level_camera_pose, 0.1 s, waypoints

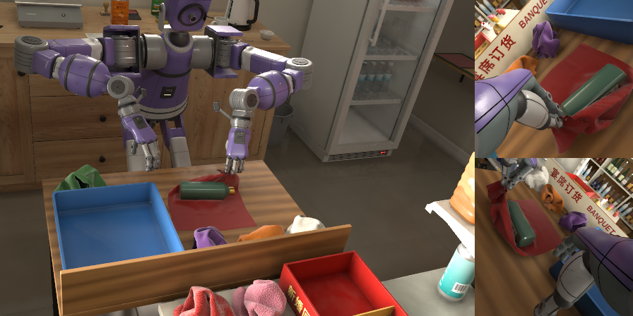R -157 814 1264, 1 100 0, 74 -1 -68, 85, tips 15 -3 124, 21 96 125, 4 97 125, -13 98 122. L 106 830 1291, -1 99 17, -4 -17 98, 0, tips 14 -39 126, 22 -51 126, 4 -50 127, -12 -47 121. Base. Camera 927, 8 52 85, 99 -16 0
R461703566501600500574499432085t500500500i500500500m500500500r500500500 L527707573499599517496483598000t500500500i500500500m500500500r500500500 B500500500

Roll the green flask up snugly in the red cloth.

Rt500501500i501501500m500499500r500500499 L526708574t502480493i498512495m501508496
